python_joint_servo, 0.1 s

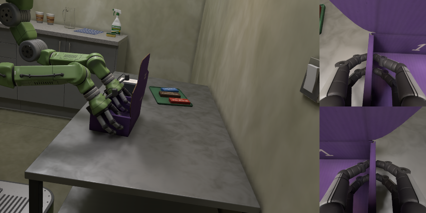R joints -19 -30 53 72 145 66 -82, 555 -99 28, 68 -3 -73, -4 -100 0, 6, tips 19 -9 144, 18 13 142, -18 11 145, -18 -12 143. L joints -10 -30 51 74 156 61 -97, 567 135 29, 70 -2 -72, -4 -100 -1, 6, tips 19 7 144, 18 -15 145, -18 -16 144, -18 9 142. Torso joints 716. Base. Camera 692 -1095 496, 1 94 -34, 99 4 15
right.servo_j([-0.332, -0.517, 0.929, 1.258, 2.523, 1.150, -1.435])
right.gripper.move(0.006)
right.move_thumb(0.019, -0.009, 0.144)
right.move_index(0.018, 0.013, 0.142)
right.move_middle(-0.018, 0.011, 0.145)
right.move_ring(-0.018, -0.012, 0.143)
left.servo_j([-0.177, -0.515, 0.894, 1.294, 2.731, 1.067, -1.692])
left.gripper.move(0.006)
left.move_thumb(0.019, 0.007, 0.144)
left.move_index(0.018, -0.015, 0.145)
left.move_middle(-0.018, -0.016, 0.144)
left.move_ring(-0.018, 0.009, 0.142)
torso.move(0.716)
base.move(0.000, 0.000, 0.000)

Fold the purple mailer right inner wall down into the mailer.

right.servo_j([-0.348, -0.522, 0.885, 1.263, 2.489, 1.074, -1.342])
right.move_thumb(0.019, -0.010, 0.144)
right.move_index(0.018, 0.014, 0.142)
right.move_middle(-0.018, 0.012, 0.145)
right.move_ring(-0.018, -0.013, 0.142)
left.servo_j([-0.162, -0.526, 0.884, 1.306, 2.771, 1.026, -1.715])
left.move_thumb(0.019, 0.008, 0.144)
left.move_index(0.018, -0.016, 0.145)
left.move_middle(-0.018, -0.017, 0.144)
left.move_ring(-0.018, 0.010, 0.142)
torso.move(0.714)
base.move(0.000, 0.000, -0.001)
